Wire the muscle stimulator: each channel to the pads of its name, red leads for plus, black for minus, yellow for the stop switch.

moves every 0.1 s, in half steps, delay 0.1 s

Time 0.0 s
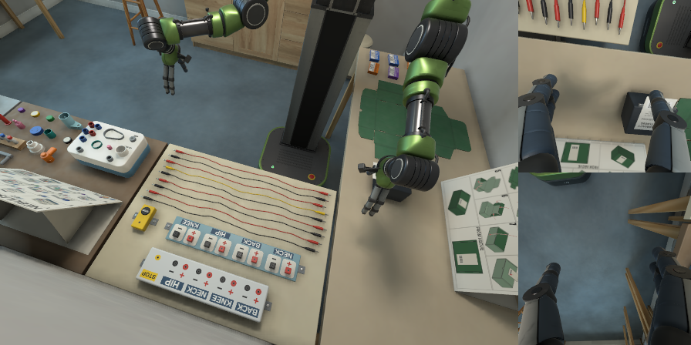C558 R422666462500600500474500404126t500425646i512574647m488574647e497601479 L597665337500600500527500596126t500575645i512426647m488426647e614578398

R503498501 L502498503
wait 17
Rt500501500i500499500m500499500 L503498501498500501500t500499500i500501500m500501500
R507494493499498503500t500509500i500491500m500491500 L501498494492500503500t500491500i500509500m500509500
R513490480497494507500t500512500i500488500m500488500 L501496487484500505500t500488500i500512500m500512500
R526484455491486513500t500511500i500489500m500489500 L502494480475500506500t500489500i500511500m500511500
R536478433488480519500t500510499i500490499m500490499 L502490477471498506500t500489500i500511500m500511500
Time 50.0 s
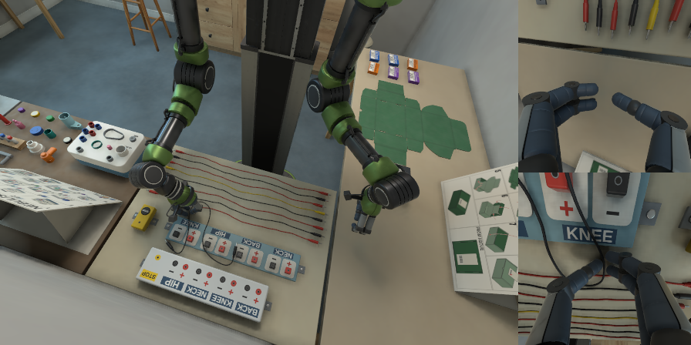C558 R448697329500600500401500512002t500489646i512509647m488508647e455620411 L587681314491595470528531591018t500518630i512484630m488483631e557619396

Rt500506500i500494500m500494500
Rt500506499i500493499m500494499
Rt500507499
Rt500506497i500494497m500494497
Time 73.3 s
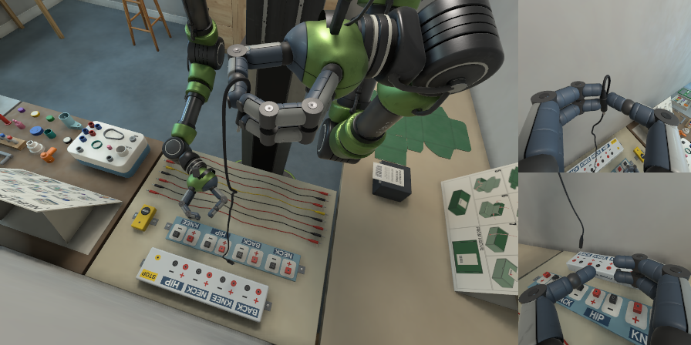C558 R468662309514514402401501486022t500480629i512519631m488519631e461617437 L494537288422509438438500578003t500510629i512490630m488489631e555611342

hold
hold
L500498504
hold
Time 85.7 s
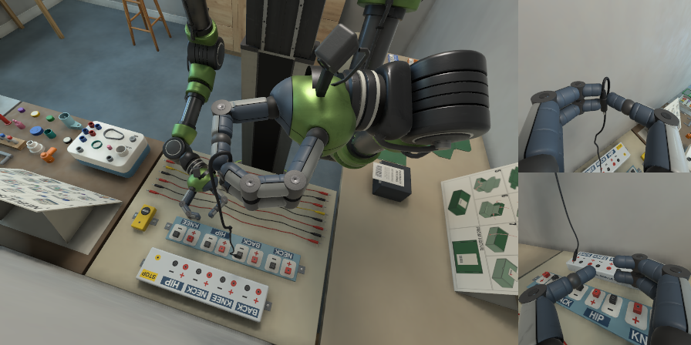C558 R468662309514514402401500486022t500480629i512519631m488519631e461617437 L491544274422509438438500579003t500510629i512490630m488489631e554611342

L494522471
L494524475
L495528484
L496530490
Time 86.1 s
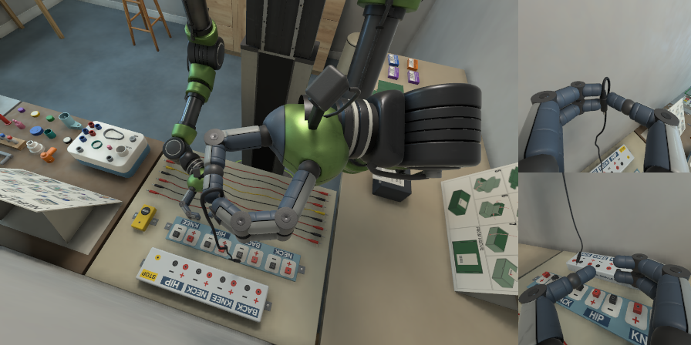C558 R468662309514514402401500486022t500480629i512519631m488519631e461617437 L489548268422509438438500579003t500510629i512490630m488489631e554610342

L500530496
L500526500
L501520502
L501514502
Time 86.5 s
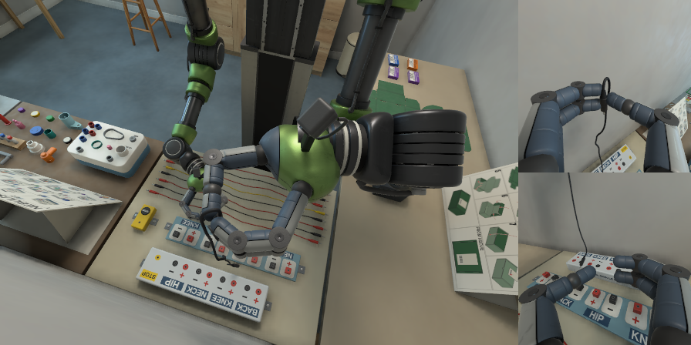C558 R468662309514514402401500486022t500480629i512519631m488519631e461617437 L489553267422509438438500579003t500510629i512490630m488489631e554612344

hold
hold
hold
hold
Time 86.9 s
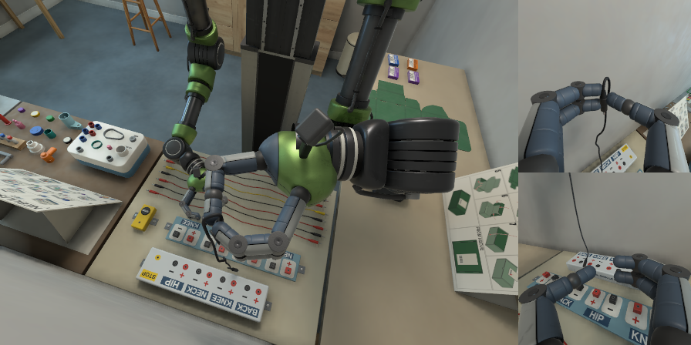C558 R468662309514514402401500486022t500480629i512519631m488519631e461617437 L489555267422509438438500578003t500510629i512490630m488489631e555612346

hold
hold
hold
hold
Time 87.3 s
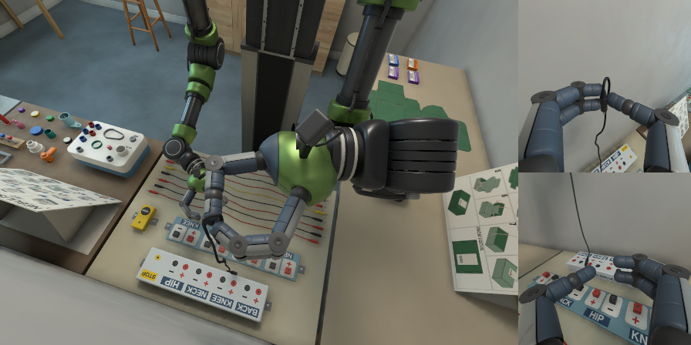C558 R468662309514514402401500486022t500480629i512519631m488519631e461617437 L489555267422509438438500578003t500510629i512490630m488489631e555612346

hold
hold
hold
hold
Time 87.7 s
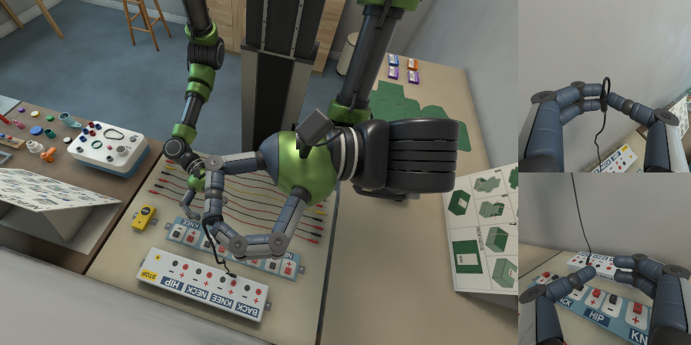C558 R468662309514514402401500486022t500480629i512519631m488519631e461617437 L489555267422509438438500578003t500510629i512490630m488489631e555612346

hold
hold
hold
hold
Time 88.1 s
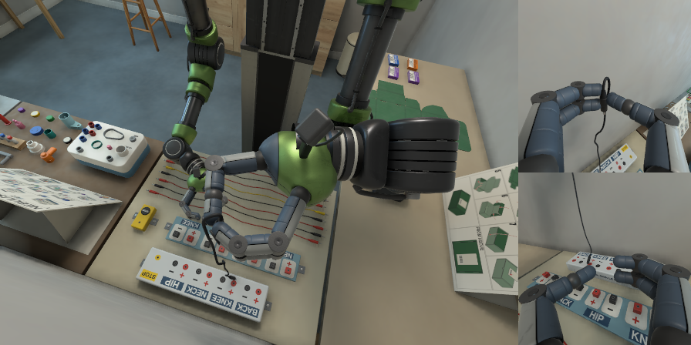C558 R468662309514514402401500486022t500480629i512519631m488519631e461617437 L489555267422509438438500578003t500510629i512490630m488489631e555612346

hold
hold
hold
hold
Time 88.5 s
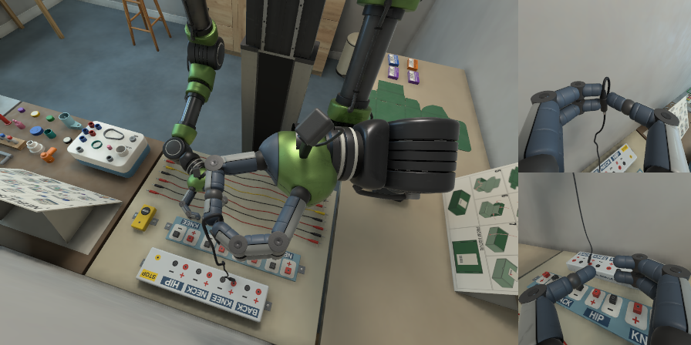C558 R468662309514514402401500486022t500480629i512519631m488519631e461617437 L489555267422509438438500578003t500510629i512490630m488489631e555612346

hold
hold
hold
hold
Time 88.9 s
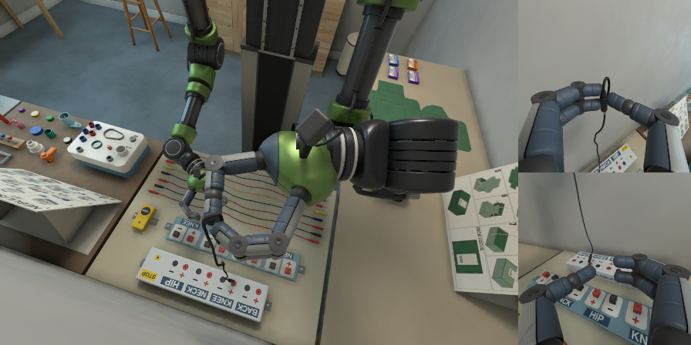C558 R468662309514514402401500486022t500480629i512519631m488519631e461617437 L489555267422509438438500578003t500510629i512490630m488489631e555612346

hold
hold
hold
hold
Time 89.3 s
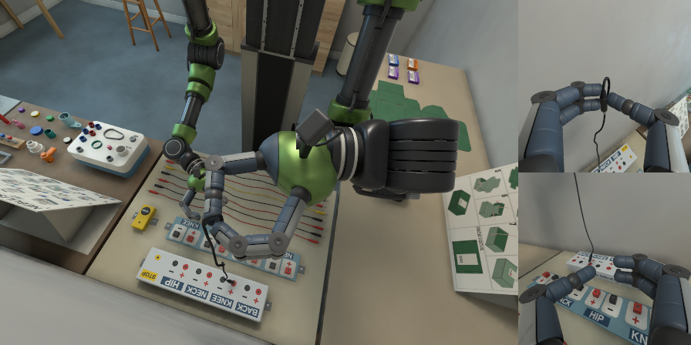C558 R468662309514514402401500486022t500480629i512519631m488519631e461617437 L489555267422509438438500578003t500510629i512490630m488489631e555612346

hold
hold
hold
hold
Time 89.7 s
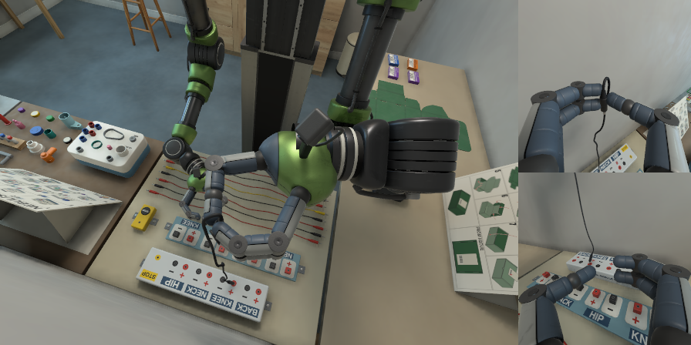C558 R468662309514514402401500486022t500480629i512519631m488519631e461617437 L489555267422509438438500578003t500510629i512490630m488489631e555612346

hold
hold
R506504494498502497500t500498500i500501500m500501500
R515510486494502494500
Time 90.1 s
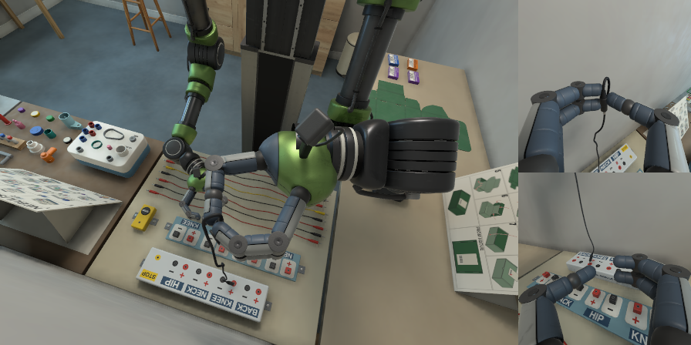C558 R469662309514514402401500486022t500480629i512519631m488519631e461617437 L489555267422509438438500578003t500510629i512490630m488489631e555612346

R531522471491504489500
R544532458490506488500i500501500 L499500503
R554540447489510486500
R560544441492512486500
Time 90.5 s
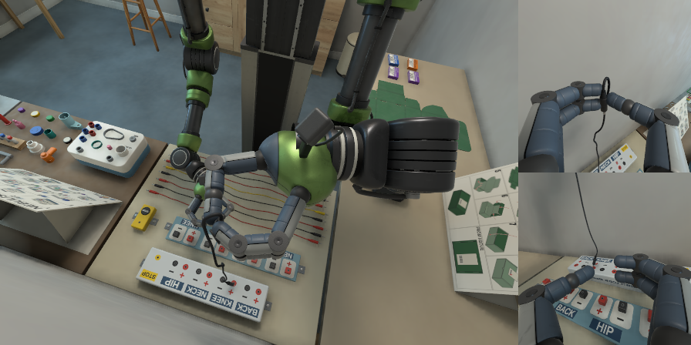C558 R473665305513509401401505488025t500478629i512520631m488520631e458618432 L489555267422509438438500578003t500510629i512490630m488489631e555612346

R562546440495516492500
R563548439500516496500
R557546436504518500500
R547544433507520503500
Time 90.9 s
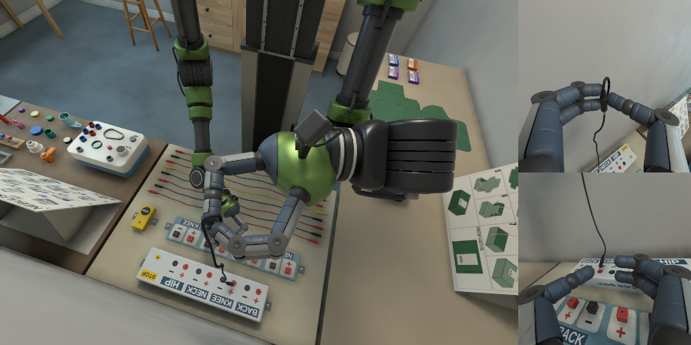C558 R483673294504504400401510496025t500478629i512520631m488520631e455620417 L489555267422509438438500578003t500510629i512490630m488489631e555612346

R529538425509522504500
R513534423510520505500
R502524432509516504500
R498516452507512503500
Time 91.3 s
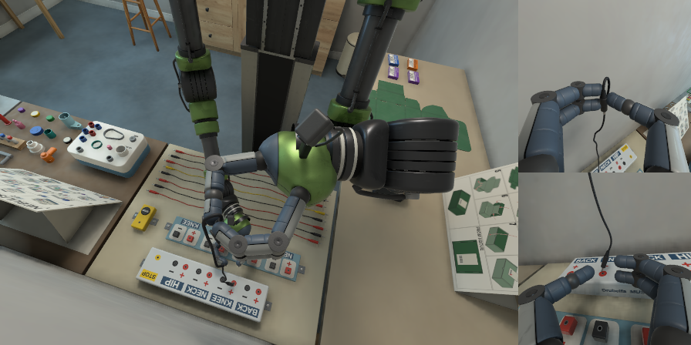C558 R488681279491509401401508510025t500478629i512521631m488520631e459619400 L489555267422509438438500578003t500510629i512490630m488489631e555612346

R497508473506508501500
hold
hold
R499498503500500500500
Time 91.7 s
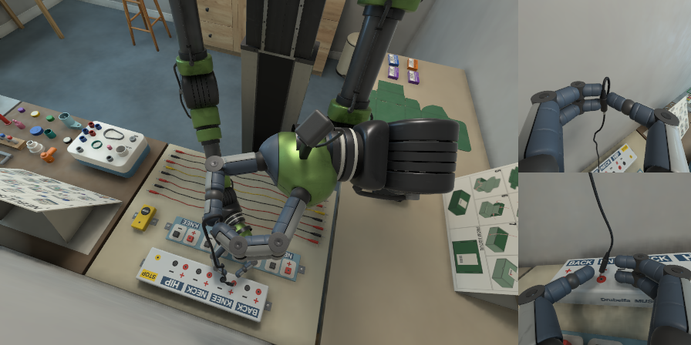C558 R488683274486511402401506514025t500478629i512521631m488520631e461617392 L489555267422509438438500578003t500510629i512490630m488489631e555612346

hold
R498498501
R497498488
R494498475502500499500m500499500
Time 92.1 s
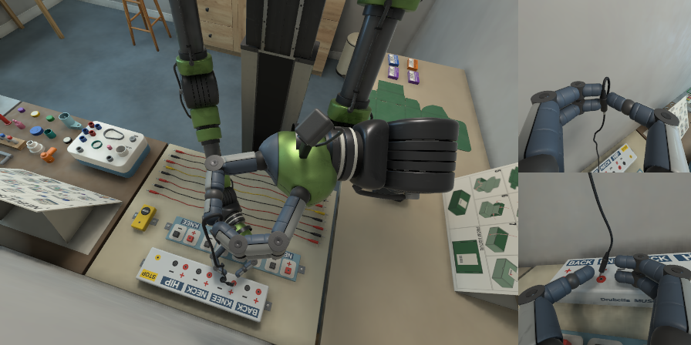C558 R488683274486512402401506514025t500478629i512521631m488520631e461617392 L489555267422509438438500578003t500510629i512490630m488489631e555612346

R494500468t500501500i500499500
R494500471
R496500482
hold
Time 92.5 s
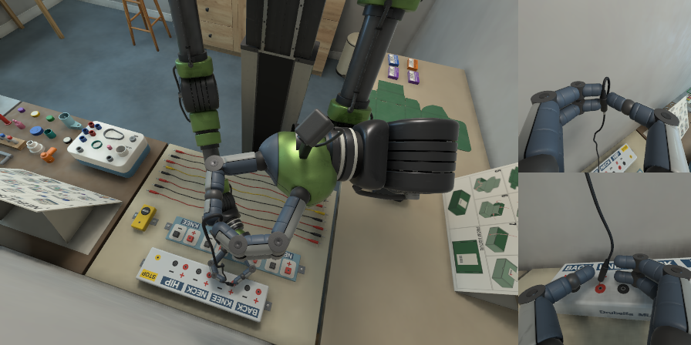C558 R487683270487512402401507514024t500479629i512520631m488519631e462616386 L489555267422509438438500578003t500510629i512490630m488489631e555612346

hold
Rt500504500i500496500m500495500
Rt500505500i500495500
Ri500495500m500495500
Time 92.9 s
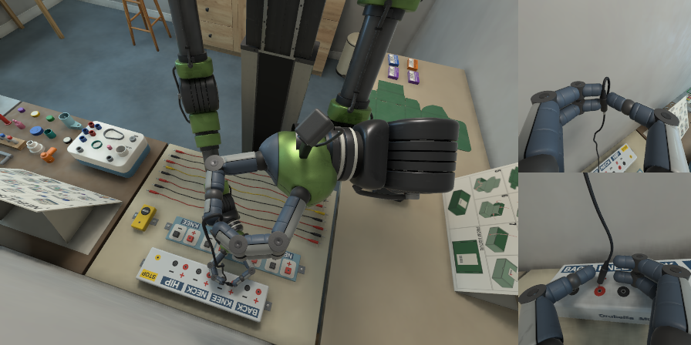C558 R487683268486512402401507514020t500481629i512518631m488517631e463615385 L489555267422509438438500578003t500510629i512490630m488489631e555612346

Rt500505500i500495500m500495500
Rt500505500i500495500m500495500
Ri500495500m500495500
Rt500499500i500495500m500495500
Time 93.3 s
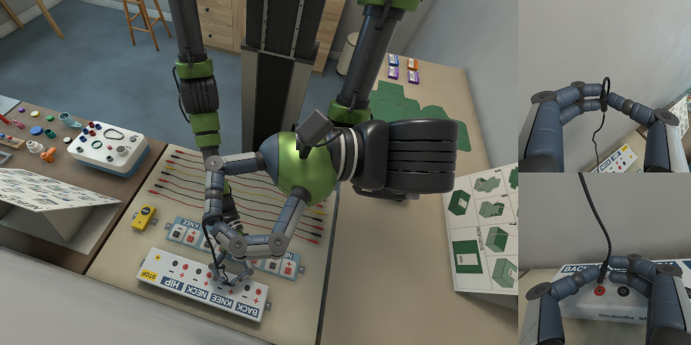C558 R487683268486512402401507514009t500486629i512513631m488511631e463615385 L489555267422509438438500578003t500510629i512490630m488489631e555612346

Rt500499500i500500499m500495500
Rm500495500
Rm500494500
Ri500501500m500494499
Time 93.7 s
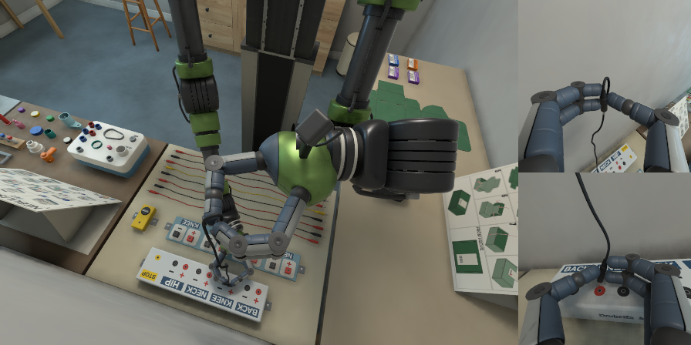C558 R487683269486512402401507514006t500486630i512512630m488506631e463615385 L489555267422509438438500578003t500510629i512490630m488489631e555612346

Rt500501500m500499499
Rt500504498i500497499m500498497
Rt500507496i500495498m500496496
Rt500508495i500494497m500494495
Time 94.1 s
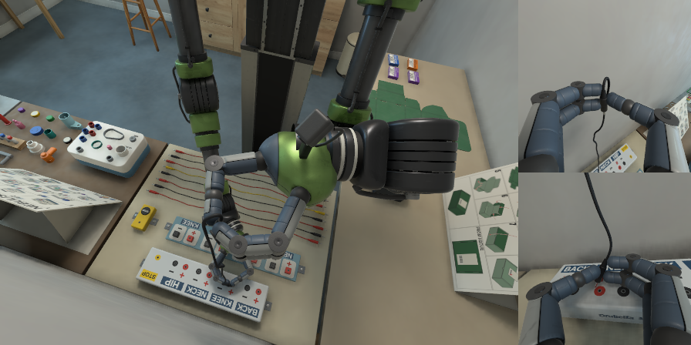C558 R487683268486512402401507514004t500487629i512511630m488505631e463615385 L489555267422509438438500578003t500510629i512490630m488489631e555612346

R501492502t500507496m500493496
R501486502i500496498
R501476506
R502468511t500506497m500492495
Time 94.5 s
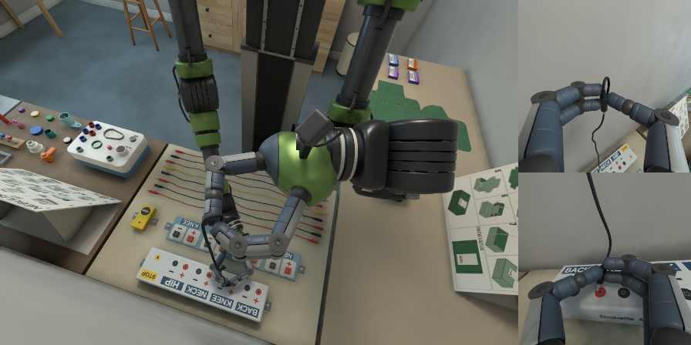C558 R487682268486513402401507515000t500489627i512506627m488506632e462616386 L489555267422509438438500578003t500510629i512490630m488489631e555612346

R502474511
R501484509
R500494504
hold
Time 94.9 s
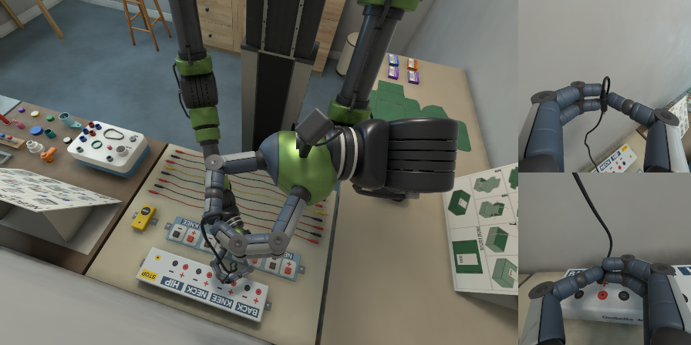C558 R487678270486513402401507514000t500490627i512505627m488506632e461617392 L489555267422509438438500579003t500510629i512490630m488489631e555612346

hold
hold
hold
hold
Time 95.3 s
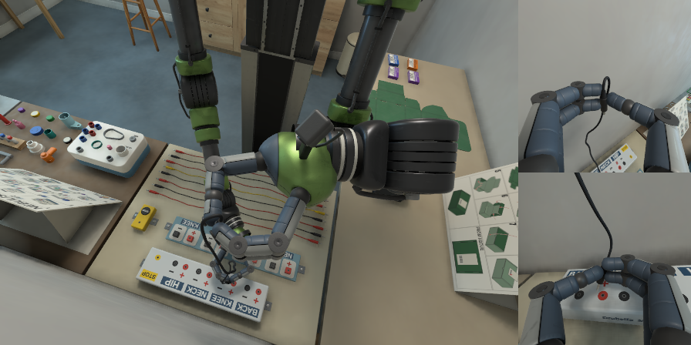C558 R487678270486512402401507514000t500490627i512505627m488506632e461617392 L489555267422509438438500578003t500510629i512490630m488489631e555612346

hold
hold
hold
hold
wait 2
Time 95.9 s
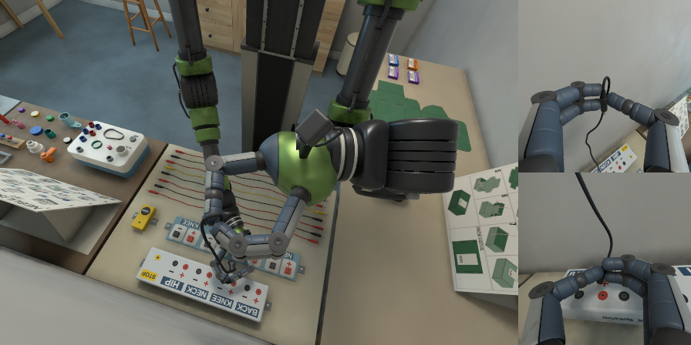C558 R487678270486512402401507514000t500490627i512505627m488506632e461617392 L489555267422509438438500578003t500510629i512490630m488489631e555612346

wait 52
Rm500491494
hold
hold
hold
hold
hold
hold
hold
hold
hold
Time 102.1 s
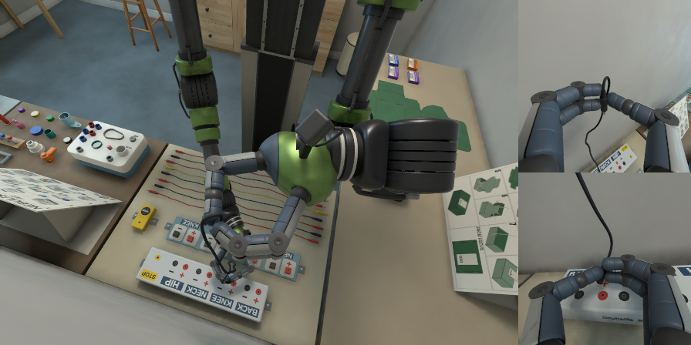C558 R487678270486512402401507514000t500490627i512505627m488506632e461617392 L489555267422509438438500578003t500510629i512490630m488489631e555612346

hold
hold
hold
hold
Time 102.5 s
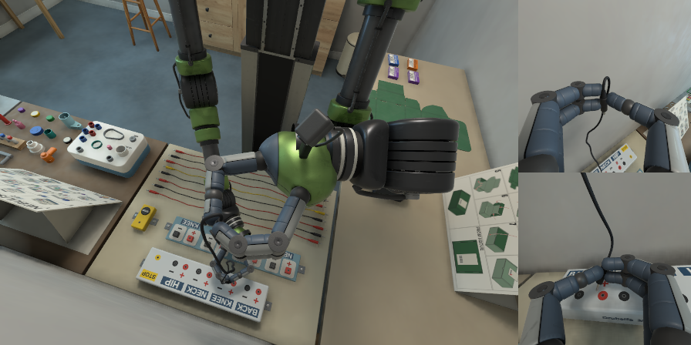C558 R487678270486512402401507514000t500490627i512505627m488506632e461617392 L489555267422509438438500578003t500510629i512490630m488489631e555612346

hold
hold
hold
hold
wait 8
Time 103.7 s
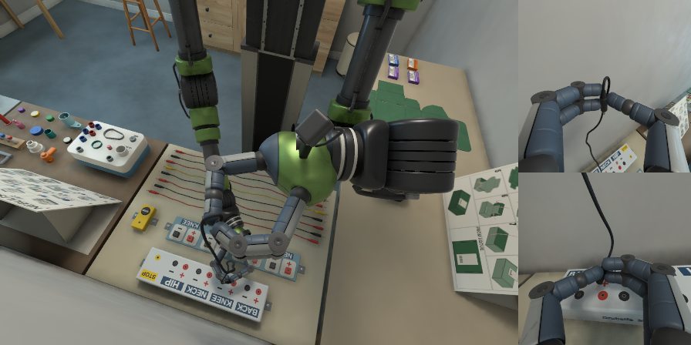C558 R487678270486512402401507514000t500490627i512505627m488506632e461617392 L489555267422509438438500578003t500510629i512490630m488489631e555612346

hold
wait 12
R501486509497498499500 L500508504501500502500
R502472518493496500500 L502520503502498503500
R501452535483490503500 L503538505504496507500
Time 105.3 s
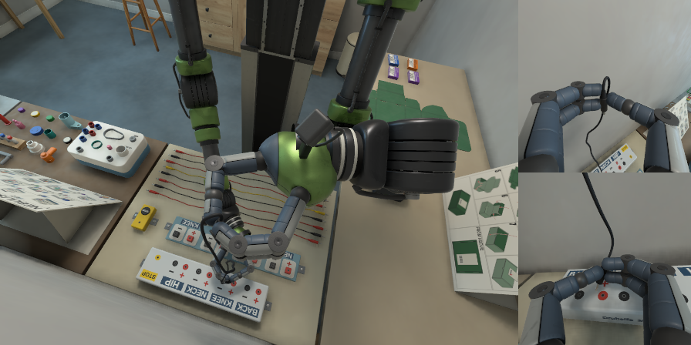C558 R487678270486512402401507514000t500490627i512505627m488506632e461618392 L489555267422509438438500578003t500510629i512490630m488489631e555613346

R495438548475486506500 L505550504505496508500
R477442557474482514500 L506564506505494511500
R456458558476478522500 L506574506506494513500
R436482556480476529500 L506582506507492512500
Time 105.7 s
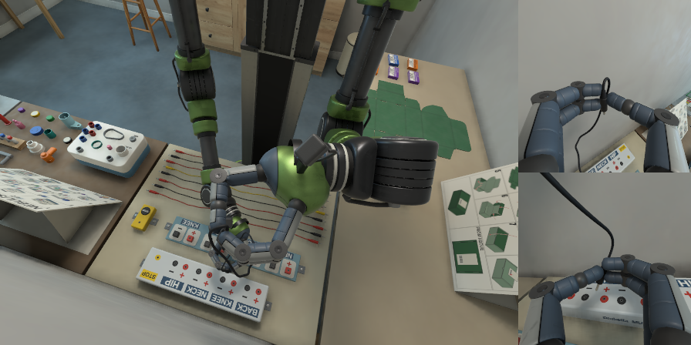C558 R487668276494501400400505506000t500490627i512505627m488506632e458619403 L490563267423507437436495577003t500510629i512490630m488489631e556615354

R422498553486476535500 L507586503508490514500
R417508552493478538500 L507586503507490512500
R418510549497480540500 L509588504507488512500
R422510549501480539500 L509586506508488509500
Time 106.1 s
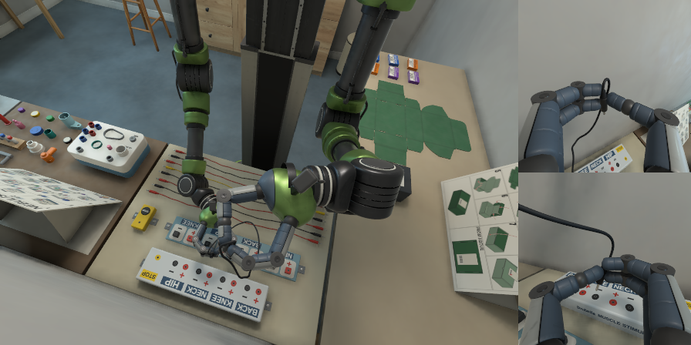C558 R477666285507492401401489494000t500490627i512505627m488506632e455620411 L491576267425504434434487574003t500510629i512490630m488489631e559619366

R425510547506482539500 L509586506507486507500
R427510546510482539500 L508586505506486506500
R431510544513484539500 L508586505506486506500
R434508541516484540500 L506586506506486506500
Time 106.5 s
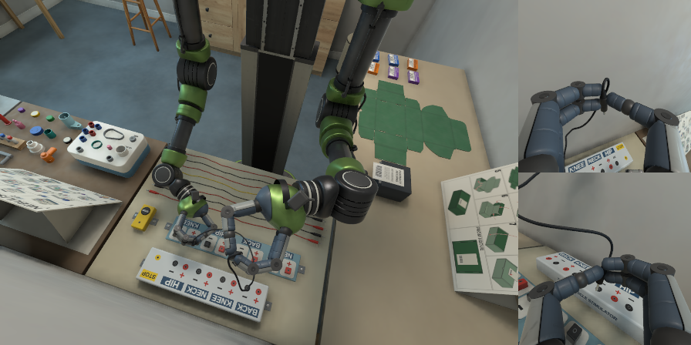C558 R462668294522498402409464481000t500490627i512505627m488506632e456620416 L492593267431503428429480567003t500510629i512490630m488489631e560620377

R438508537518486540500 L503584508505486504500
R441506534520488539500 L496584509503486501500
R446506534522488538500 L493584511502486499500
R447506533523488537500 L490584514501486497500
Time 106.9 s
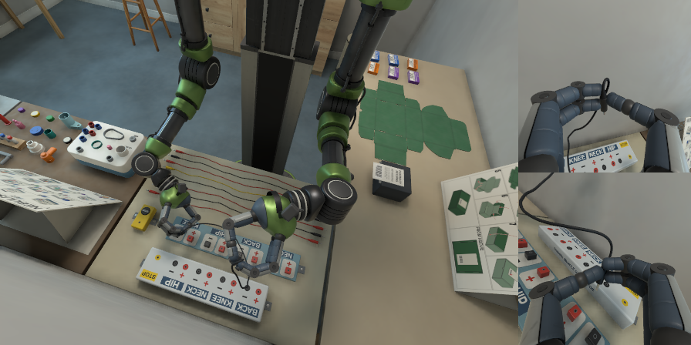C558 R451670301529514405422446468000t500490627i512505627m488506632e458620418 L493608268437504422424476561003t500510629i512490630m488489631e562620384

R452508532526488538500 L489582516501486497500
R459512533528490534500 L486582516500486496500
R466518533530490533500 L486582516499488494500
R474522533531488530500 L485582517497488492500
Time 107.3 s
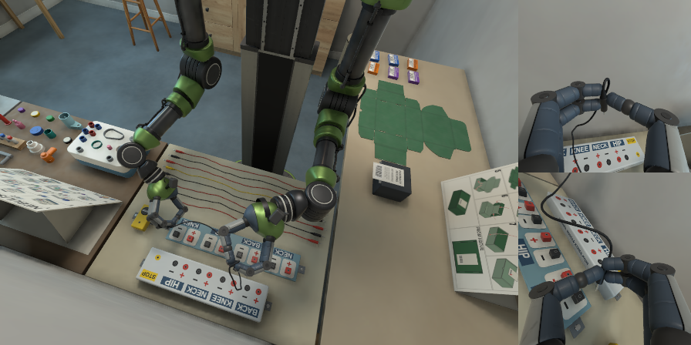C558 R443672306531534411437437454000t500490627i512505627m488506632e459620418 L491622270444505417419477554003t500510629i512490630m488489631e564620389

R478524533531488530500 L485582517498488489500
R481526533534488531500 L485582517499488487500
R482526535534488531500 L486582516498490485500
R482526535535488530500 L485582514497490483500
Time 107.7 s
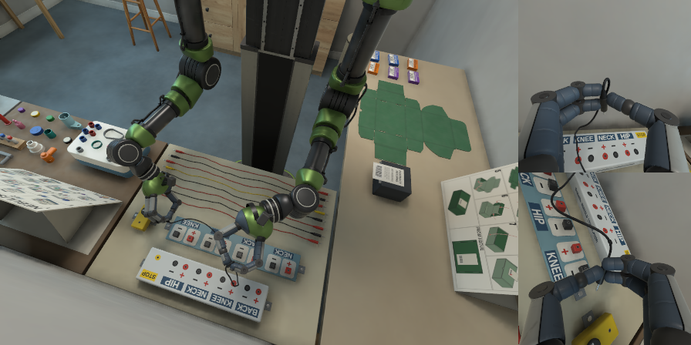C558 R438677312529555422453437438000t500490627i512505627m488506632e458620418 L488637272450506413414483548003t500510629i512490630m488489631e565620390

R483526534534488528500 L485582514496490482500
R482526532534490528500 L486582511497490480500
R482524532534490528500 L485582510499492479500
R482524532535490530500 L484582501502494480500
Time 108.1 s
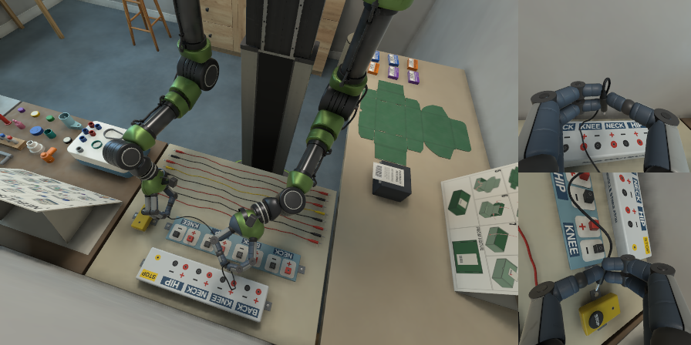C558 R435682318523572435466443425000t500490627i512505627m488506632e457620416 L486649274456509411410491544003t500510629i512490630m488489631e565620389

R485526533535490530500 L482582495502494480500
R488528534536492527500 L485580491504496481500
R491532534535492525500 L486578490505496482500
R492532536535492523500 L489570490507496484500
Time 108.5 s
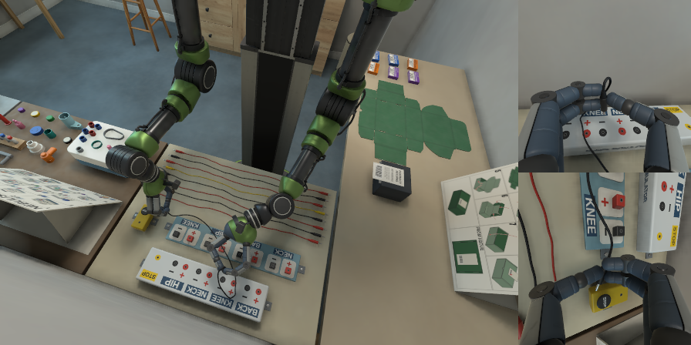C558 R432687324513587453480456413000t500490627i512505627m488506632e455620413 L483664274461514409408502540003t500510629i512490630m488489631e562620384

R493532535534492521500 L490562492506498487500
R495524529528494518500 L495548496505498490500
R498518523520494513500 L496536498505500492500
L500520500
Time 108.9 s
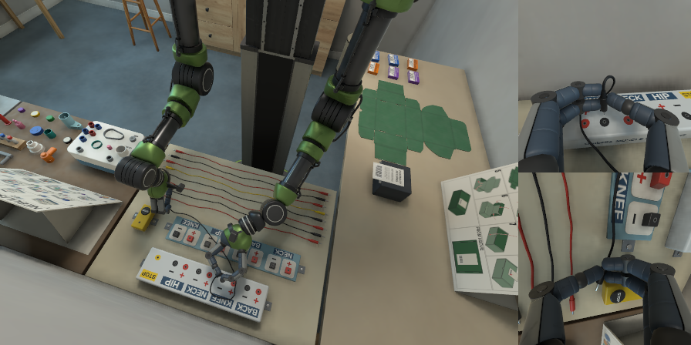C558 R430693331501597474489474404000t500490627i512505627m488506632e454620409 L481677272464520409408510538003t500510629i512490630m488489631e559620378

R500502507505498504500
hold
hold
hold
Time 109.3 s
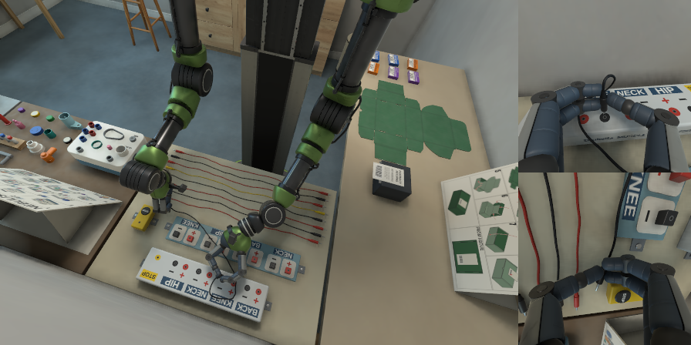C558 R430694332498598479492479403000t500490627i512505627m488506632e454620408 L481680272465522409408511538003t500510629i512490630m488489631e558620377

hold
hold
R503500501
hold
R503500501
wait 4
R501510502506500499500
R501518502512500500500
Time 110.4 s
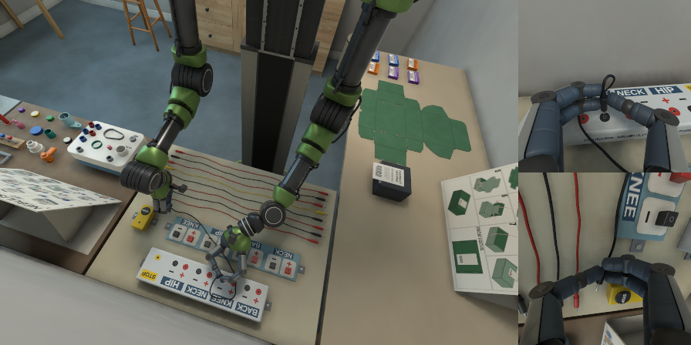C558 R430695332498598479492479403000t500490627i512505627m488506632e454620408 L481680272465522409408511538003t500510629i512490630m488489631e558620377

R501526502516500499500
R500526500516500499500t500504498m500493496
R500518500t500501500m500498499
R501508502506500499500t500499500i500501500m500501500
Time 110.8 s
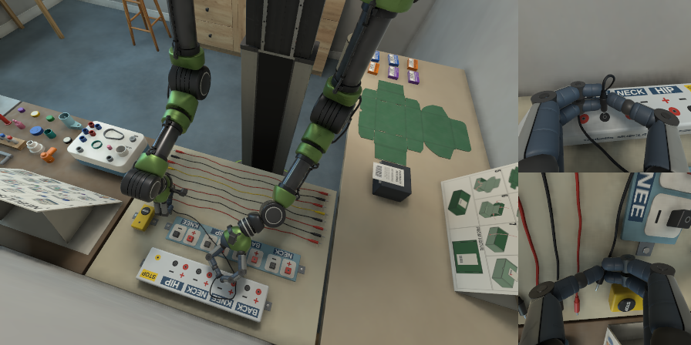C558 R430699332499599487492487401000t500490627i512505627m488506632e453619403 L481680272465522409408511538003t500510629i512490630m488489631e558620377

Rt500498500i500502500m500502500
Rt500496499i500504500m500503499
Rt500495500i500505501m500505500
Rt500487501i500514502m500516499
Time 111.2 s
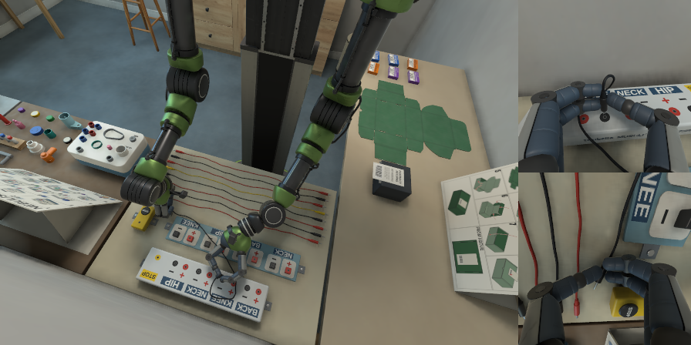C558 R430700332500599490492490401002t500488627i512507627m488508632e452619401 L481680272465522409408511538003t500510629i512490630m488489631e558620377

Rt500484502i500518503m500519500
Rt500488501i500516502m500516499
Rt500494501
Ri500505501
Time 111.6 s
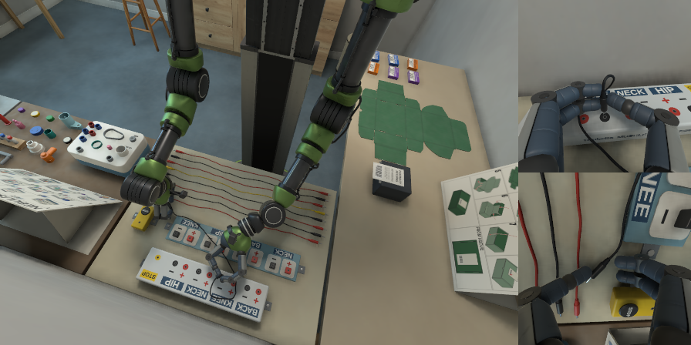C558 R430700332500599490492490401033t500473629i512523630m488524631e452619401 L481680272465522409408511538003t500510629i512490630m488489631e558620377

hold
R501496502498500501500t500504500i500496500m500495500
R500482500489500502500t500509500i500492500m500491500
R501468502478500502500t500503499i500498499m500498499
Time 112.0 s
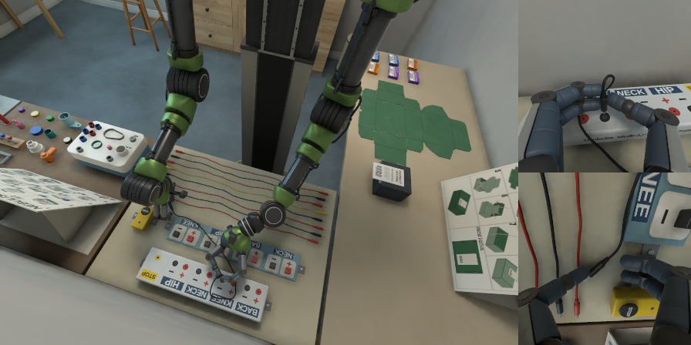C558 R430700332500599489492489401038t500472629i512527631m488527631e452619401 L481680272465522409408511538003t500510629i512490630m488489631e558620377

R501468502479500501500t500502500i500498500m500498500
Rt500505500i500495500m500495500
Rt500504501i500496501m500495501
Rt500504500i500495500m500495500
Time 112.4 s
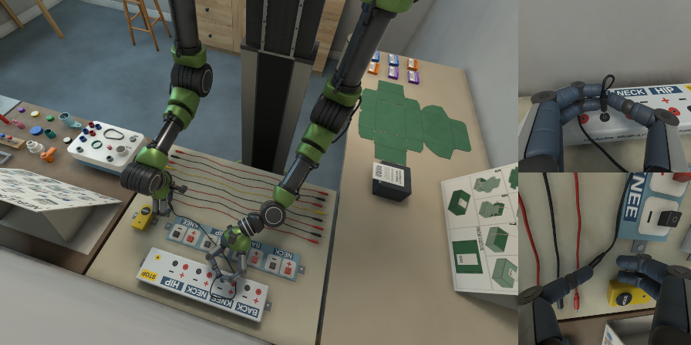C558 R430695332499598479492479402028t500478629i512522630m488522630e454620407 L481680272465522409408511538003t500510629i512490630m488489631e558620377

Rt500502499i500499499m500499499
Rt500502500i500498500m500498500
Rt500503499i500498499m500498499 L500500504
Rt500506497i500496498m500495498 L500504507
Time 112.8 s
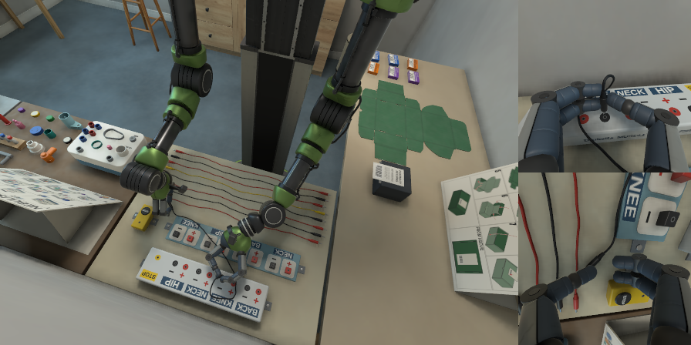C558 R430695332499598479492479403019t500482629i512518630m488518630e454620407 L481680271465522409408511538003t500510629i512490630m488489631e558620377

Rt500500501i500500501m500500501 L500508504
Rt500498501i500500501m500500501 L500510500
Rt500497502 L500510496501500502500
L499510494
